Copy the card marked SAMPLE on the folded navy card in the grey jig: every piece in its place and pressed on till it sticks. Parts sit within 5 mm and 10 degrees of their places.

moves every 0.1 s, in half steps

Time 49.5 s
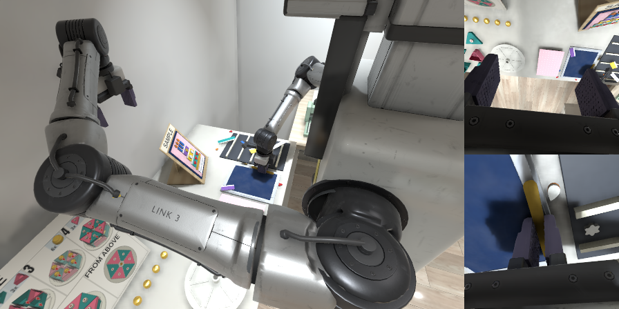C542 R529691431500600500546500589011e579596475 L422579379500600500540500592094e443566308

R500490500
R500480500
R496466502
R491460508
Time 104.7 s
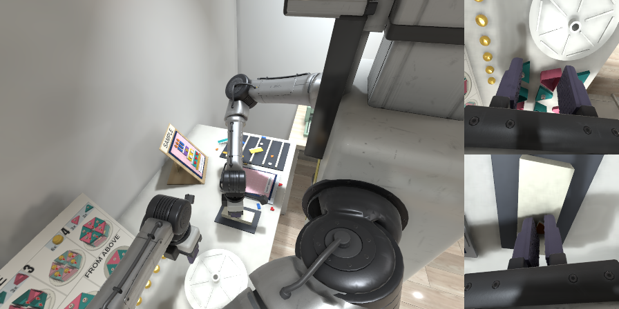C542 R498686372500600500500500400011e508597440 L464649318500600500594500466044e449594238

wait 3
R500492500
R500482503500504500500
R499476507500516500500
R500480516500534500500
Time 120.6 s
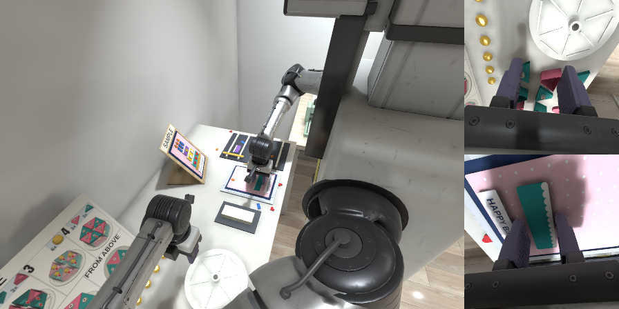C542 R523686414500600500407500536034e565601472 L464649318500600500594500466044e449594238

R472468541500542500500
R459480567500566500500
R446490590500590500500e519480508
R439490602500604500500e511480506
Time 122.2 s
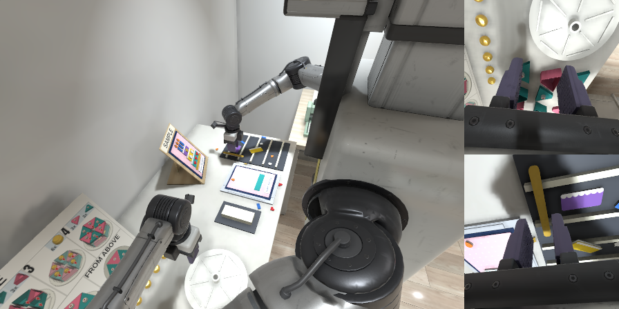C542 R496679458500600500534500594026e567595474 L464649318500600500594500466044e449594238

R497524503
R499534502
R501538498
R500536500
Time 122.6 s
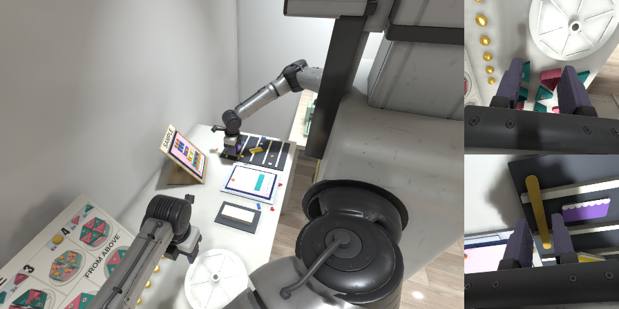C542 R495686458500600500534500594026e565598473 L464649318500600500594500466044e449594238

R500528500
R500518500
R500508500
hold
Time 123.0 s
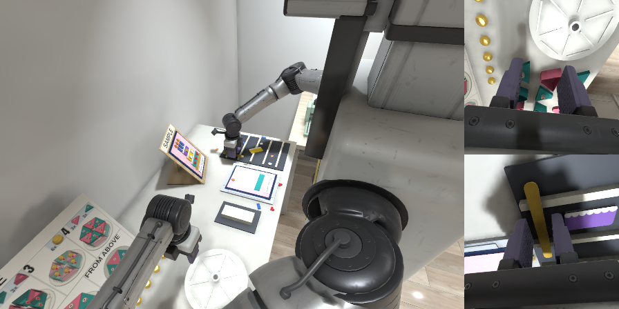C542 R495689458500600500534500594026e564600472 L464649318500600500594500466044e449594238

hold
R500500500501500498474
hold
R500500500500500500500
hold
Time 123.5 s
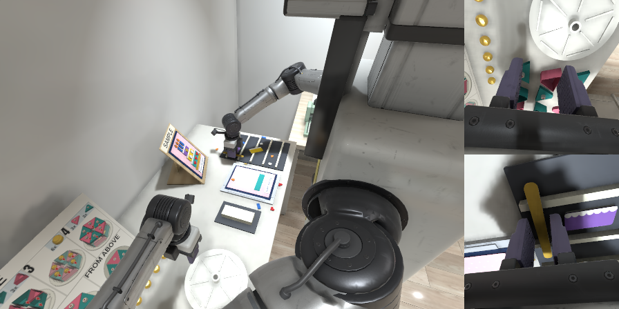C542 R495689458500600500534500594018e564600472 L464649318500600500594500466044e449594238

hold
hold
hold
hold
R500490500
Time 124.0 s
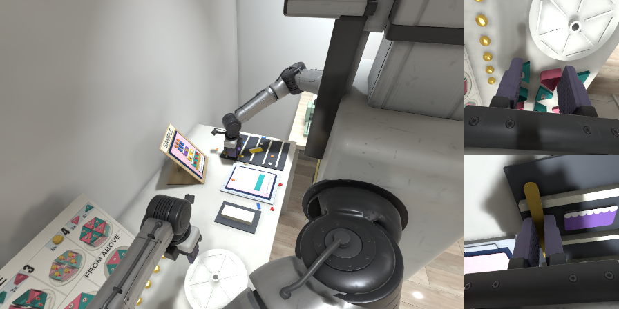C542 R496689458500600500534500594011e564600472 L464649318500600500594500466044e449594238

R500480500
R504468495500494500500
R510466485500486500500
R524474463500466500500
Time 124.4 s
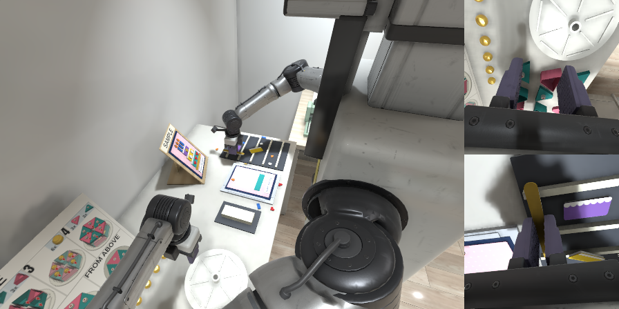C542 R496683457500600500530500595011e566597474 L464649318500600500594500466044e449594238

R539490444500448500500
R556498424498428499500e522490505
R564500411498416499500e517492504
R566500405500410500500e512496502
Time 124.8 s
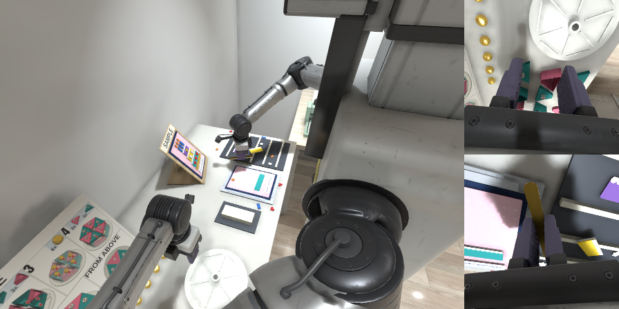C542 R507682443500600500483500599011e570595475 L464649318500600500594500466044e449594238

R568502403500408500500
R568500403498408499500
R566500405498410499500
R559504414498418499500
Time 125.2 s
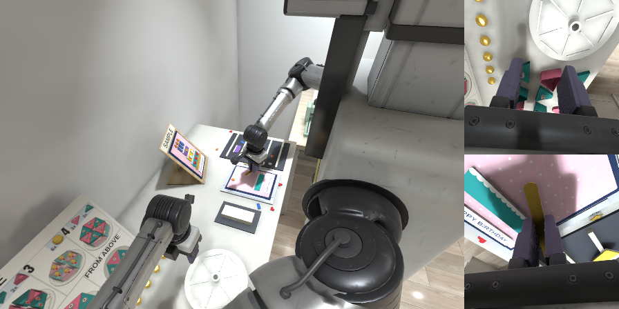C542 R520682423500600500426500568011e571597474 L464649318500600500594500466044e449594238

R550510428500432500500
R536512449500452500500
R522510469500470500500
R510506488
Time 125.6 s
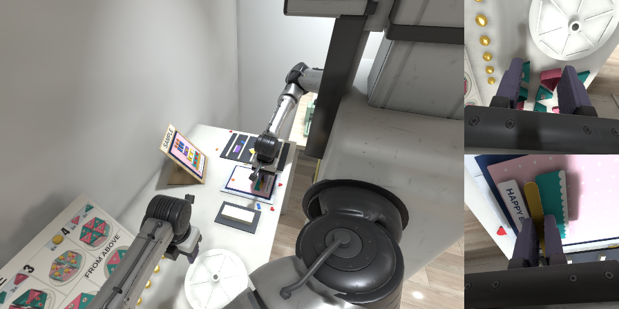C542 R528684412500600500407500536011e569601473 L464649318500600500594500466044e449594238

hold
R500500500498500499500
hold
R500500500500500500500
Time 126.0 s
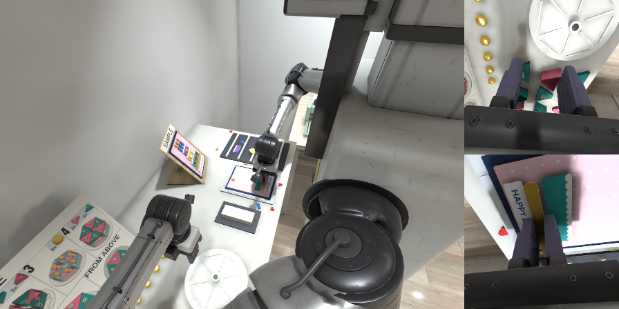C542 R529684411500600500406500534011e569601473 L464649318500600500594500466044e449594238

Re493496499
hold
hold
R500504500
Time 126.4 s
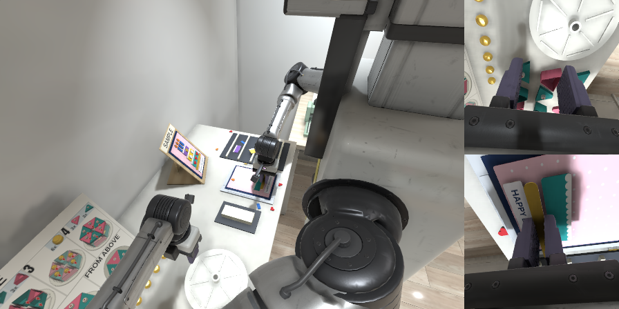C542 R529684411500600500406500534011e568601473 L464649318500600500594500466044e449594238

R500510500
R500516500
R500520500
R500518500
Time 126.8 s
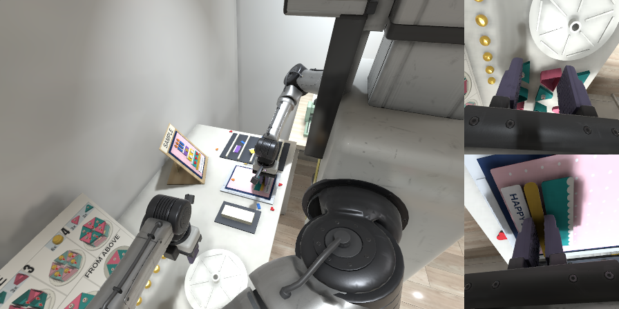C542 R529687411500600500406500534011e567602472 L464649318500600500594500466044e449594238

R500512500
R500506500
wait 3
R500500500500500500514
R500500500500500500505
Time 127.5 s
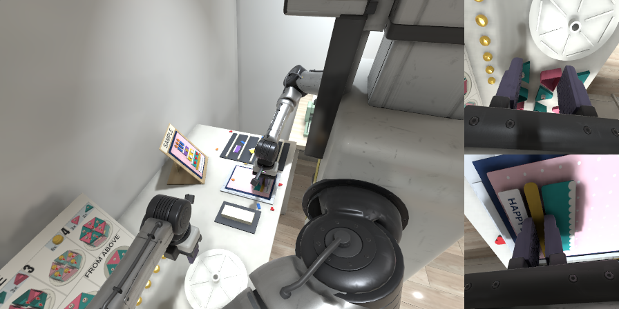C542 R529689411500600500406500534011e567603472 L464649318500600500594500466044e449594238

hold
hold
hold
hold
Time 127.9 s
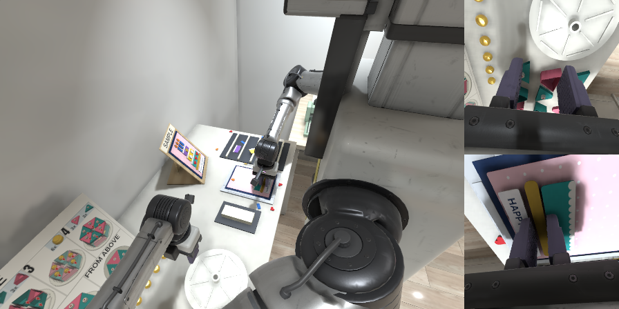C542 R529689411500600500406500534016e567603472 L464649318500600500594500466044e449594238

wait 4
R500492500
R500486500
R499488502502500501500
R499494502502500504484
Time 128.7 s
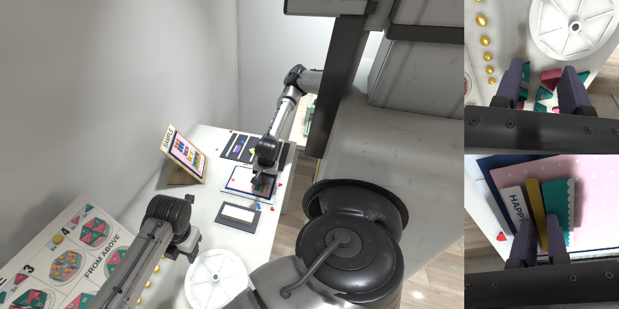C542 R529687411500600500406500534016e567602472 L464649318500600500594500466044e449594238

R496498502502500507500
R494498501502500510500
R492500501504500511500
R493500502504500511500
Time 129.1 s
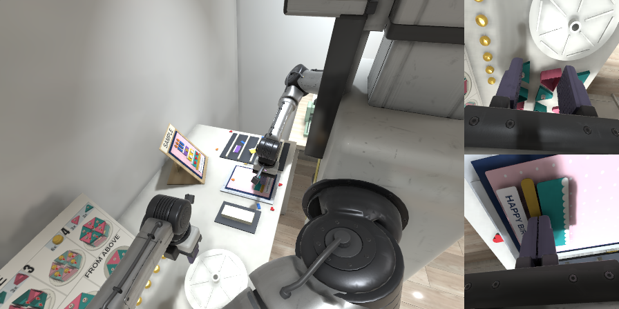C542 R528687411493600502406493534000e569603472 L464649318500600500594500466044e449594238

R493502502504500508500
R496502502502500507500
R497508500502500504500
R499512502
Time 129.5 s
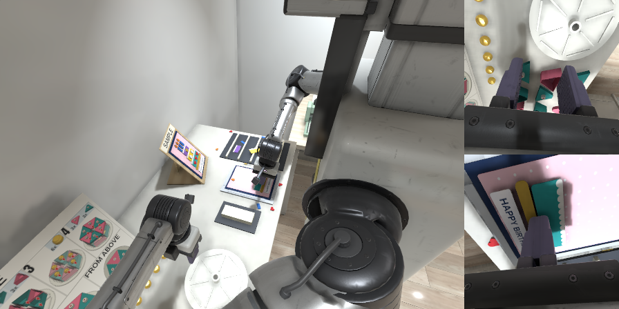C542 R527687412489599504407488534000e569603472 L464649318500600500594500466044e449594238

R500514500
R500510500
R500506500
hold
hold
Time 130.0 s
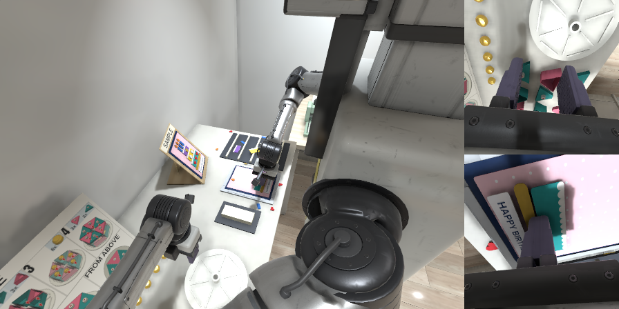C542 R527689412489599504407488534000e569604472 L464649318500600500594500466044e449594238

R500492500
R500480497
R499466489496494499500
R496462473490486497526
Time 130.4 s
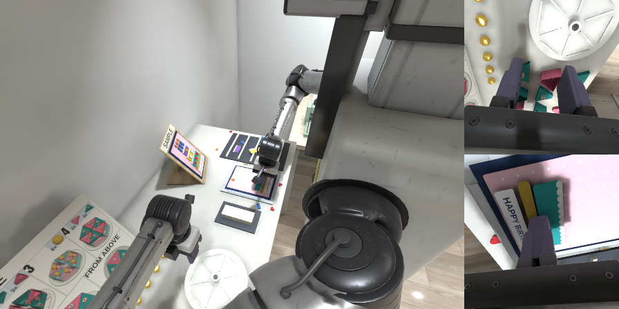C542 R527684410489599502406489532000e569603472 L464649318500600500594500466044e449594238

R488472439478472492500
R481488405468458489500e430504488
R476496386459448490500
R478496387457446493500
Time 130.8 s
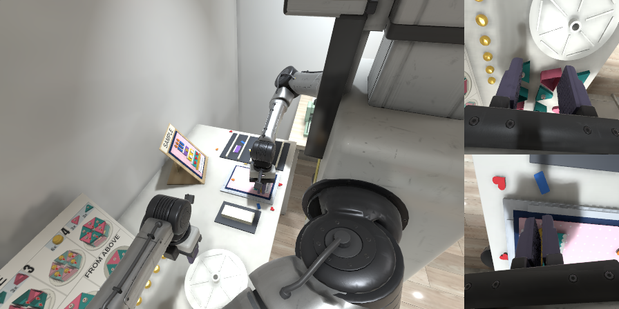C542 R523681391499597477400499503011e558603470 L464649318500600500594500466044e449594238

R486496412465458495500
R491498444476474498500
R496498473487488500500
hold
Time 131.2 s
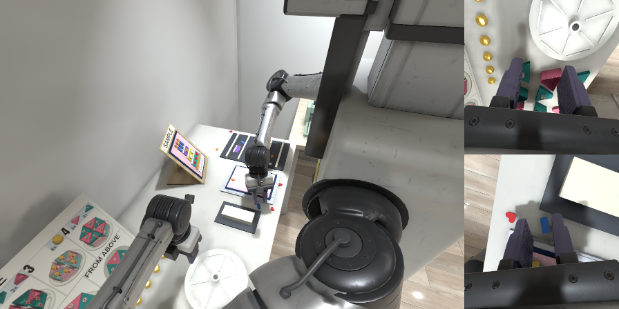C542 R521681381505593463401500486026e549605467 L464649318500600500594500466044e449594238

hold
hold
R498506499
R500512497498498499500
R500524497
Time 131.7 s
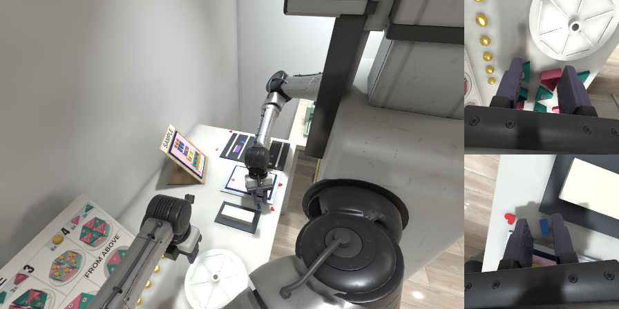C542 R521683380506593462401500485026e548606466 L464649318500600500594500466044e449594238

R500532497
R500538500
R500536500
R500528500
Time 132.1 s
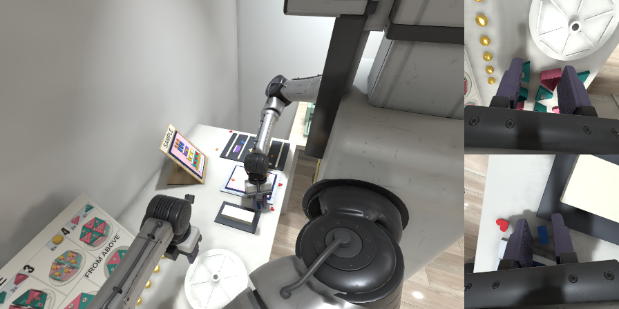C542 R521690380506592462401500485026e548609464 L464649318500600500594500466044e449594238

R500518500
R500508500
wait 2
R500500500500500500474
hold
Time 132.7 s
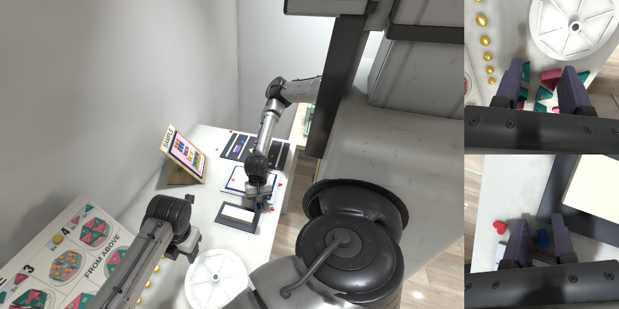C542 R521692380506592462401500485026e548611464 L464649318500600500594500466044e449594238

hold
hold
hold
hold
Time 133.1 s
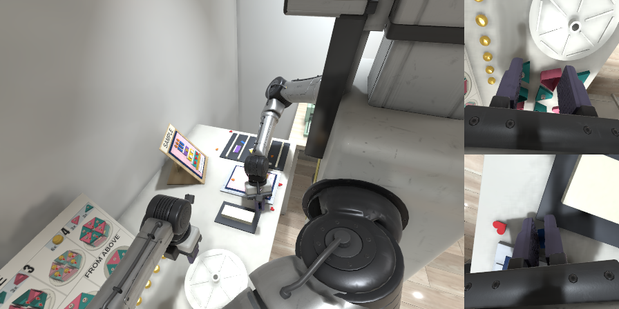C542 R521692380506592462401500485011e548611464 L464649318500600500594500466044e449594238

hold
hold
R500490500
R500478500
R499462502
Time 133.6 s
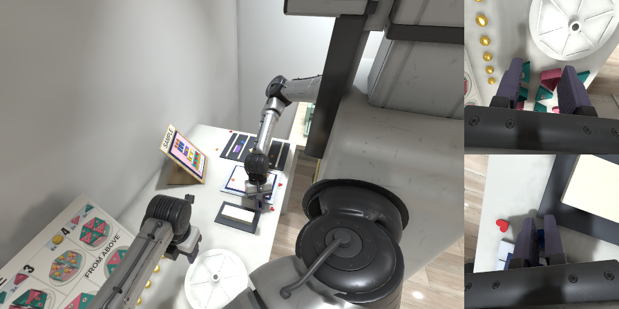C542 R521689380506593462401500485011e548610464 L464649318500600500594500466044e449594238

R499454504500498500500
R493456515500486500500
R482470532500470500500
R469486557500448500500
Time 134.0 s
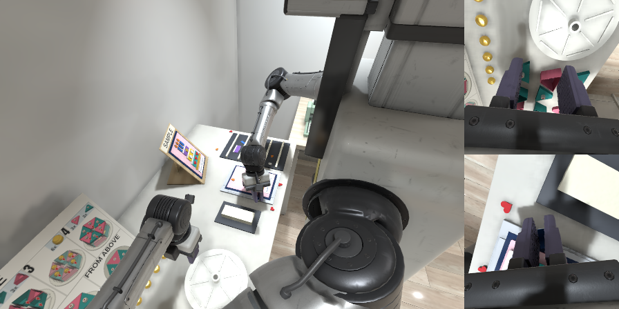C542 R519681385511593464404500472011e547603467 L464649318500600500594500466044e449594238

R459496577500430500500
R452498592500416500500
R451500596500412500500
R452504592500416500500e460470489
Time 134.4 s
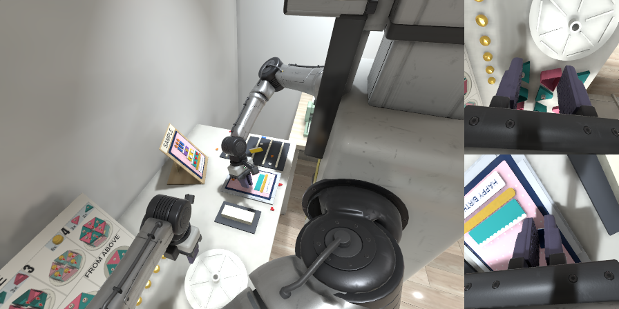C542 R509681403529593475435500424011e540593467 L464649318500600500594500466044e449594238

R458510581500426500500e464482487
R470510560502446501500e473490489
R483510537502466501500
R492508517500484500500
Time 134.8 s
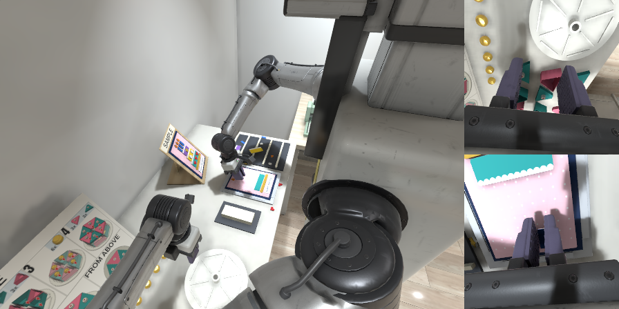C542 R503683415535593487465500406011e535590465 L464649318500600500594500466044e449594238

R496504505500494500500
hold
hold
R503504500
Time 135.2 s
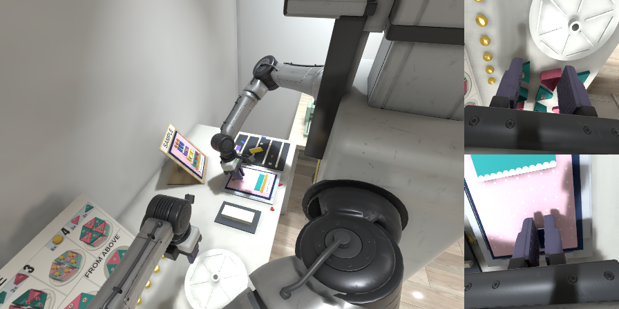C542 R503683415535593487466500406011e534590465 L464649318500600500594500466044e449594238

R504510498
R504518498
R501522498
R500522500
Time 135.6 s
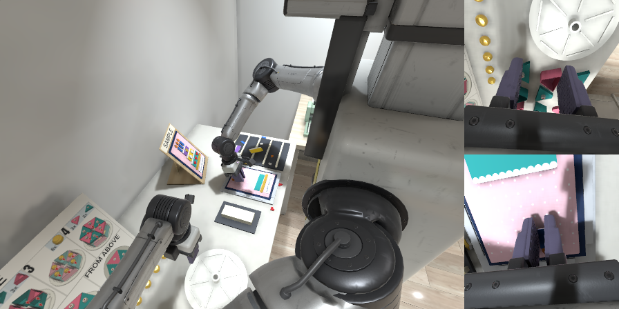C542 R504687414535593487466500406011e534593464 L464649318500600500594500466044e449594238

R500518500
R500512500
R499506502
R499504502
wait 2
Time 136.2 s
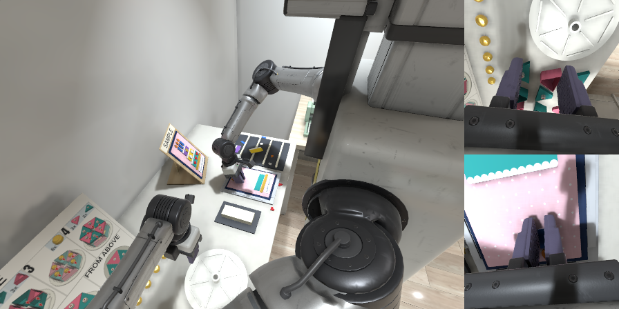C542 R504688414535593487466500406011e534594464 L464649318500600500594500466044e449594238

R500504500502500501514
R500504500502500501505
hold
hold
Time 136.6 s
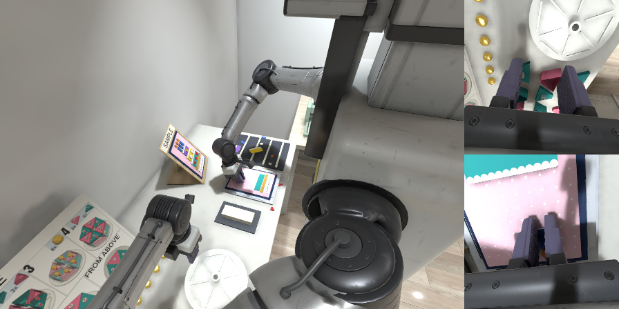C542 R504689415535593487466500406015e534594464 L464649318500600500594500466044e449594238

hold
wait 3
R500492500
R500480500
R502464507501504498500
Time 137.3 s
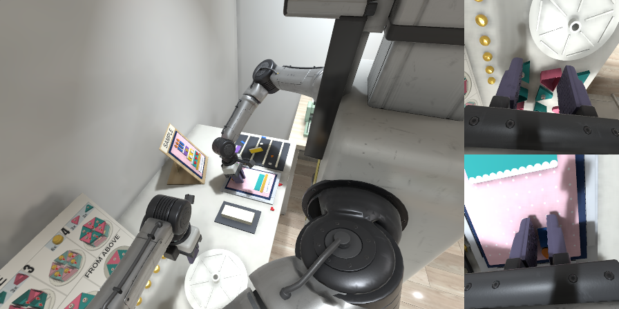C542 R504687415535593488466500406016e534593464 L464649318500600500594500466044e449594238

R507460516501510498519
R519470543504524498500e543474527
R532486569508540496500e559474532
R543496593512556494500
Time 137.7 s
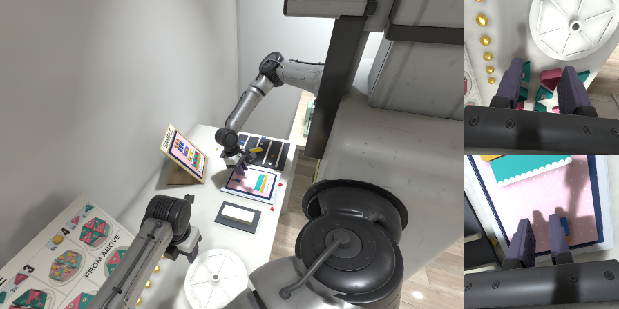C542 R507681423534593485451504413024e542588469 L464649318500600500594500466044e449594238

R547500607515564497500
R551502615517568498500e615494533
R553502617517568501500e614498525
R551502618519568502500
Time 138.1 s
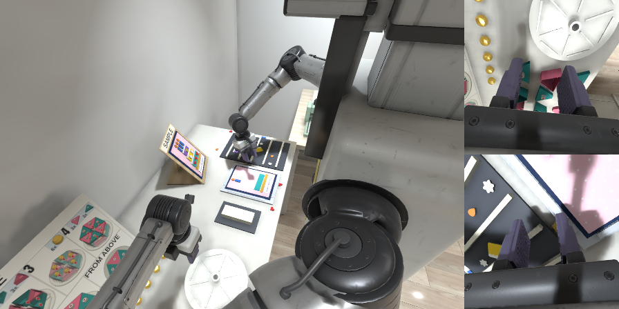C542 R517681445527594481417513446035e565586476 L464649318500600500594500466044e449594238

R550500617520568503500
R550500617520566503500
R550502620521566506500
R549502621524566509500
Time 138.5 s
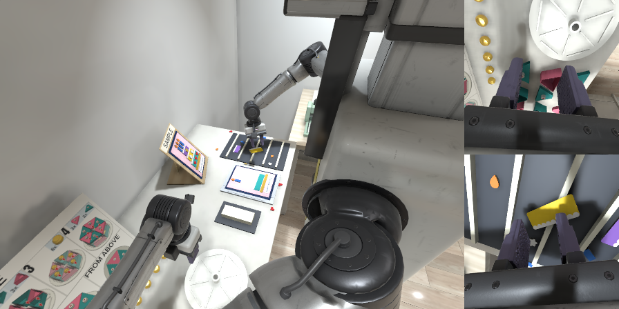C542 R528681470515598484401514493035e583583477 L464649318500600500594500466044e449594238

R548502618522564510500e562486496
R546502612522560510500e547486496
R542504601520554511500
R529506575517540508500
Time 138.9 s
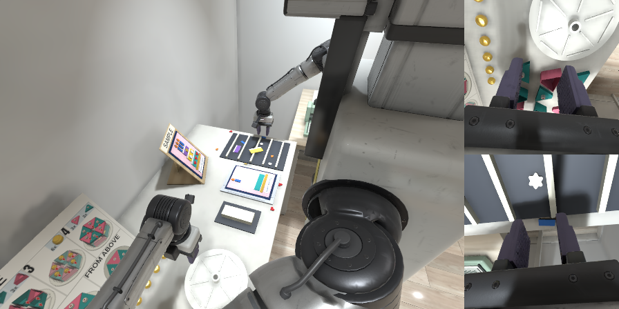C542 R537682493503600495407505536035e594581476 L464649318500600500594500466044e449594238

R521506548511524506500
R507504521506510502500
hold
hold
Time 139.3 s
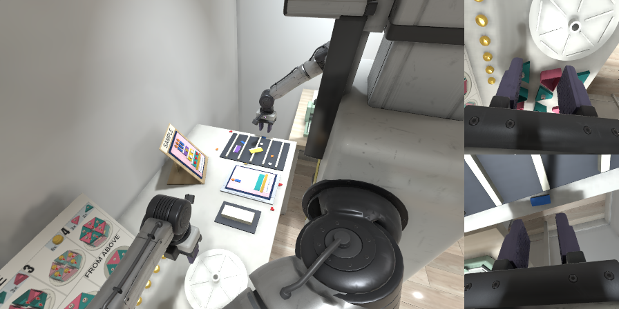C542 R540682499500600500412500547035e595581476 L464649318500600500594500466044e449594238

R500500500500500500500
R500500500500500500505
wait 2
R498506499
R498512499502498501500
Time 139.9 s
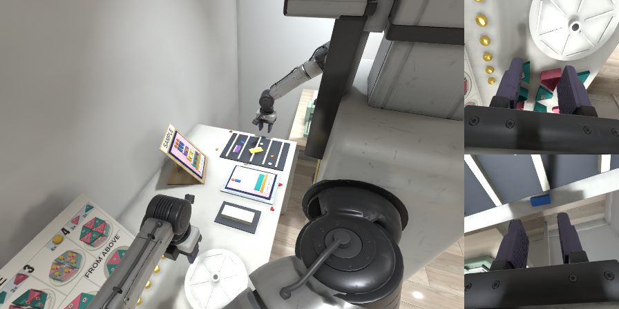C542 R540683499500600500412500547040e595581476 L464649318500600500594500466044e449594238

R498522499
R500532500
R500538500
R500536500
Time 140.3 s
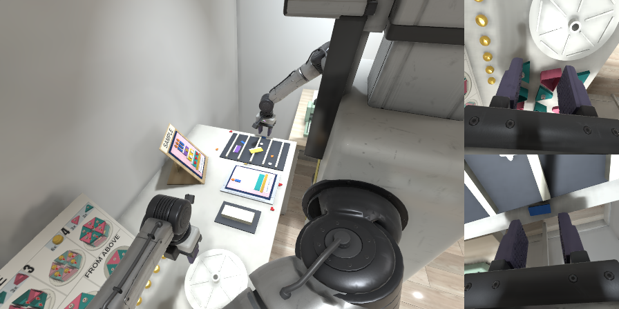C542 R540689499500600500411500546040e592584476 L464649318500600500594500466044e449594238

R498528499
R500518500
hold
hold
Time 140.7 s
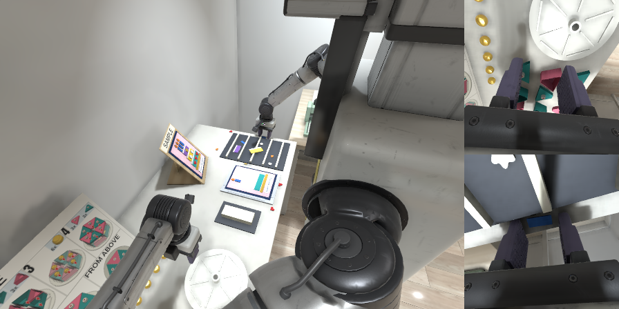C542 R539693499500600500411500546040e589586476 L464649318500600500594500466044e449594238

hold
R500500500500500500460
hold
hold
hold
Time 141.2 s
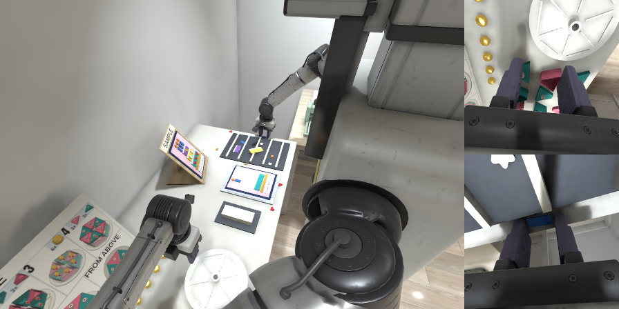C542 R539693499500600500411500546027e589586476 L464649318500600500594500466044e449594238

hold
hold
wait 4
R500490500
R500476500
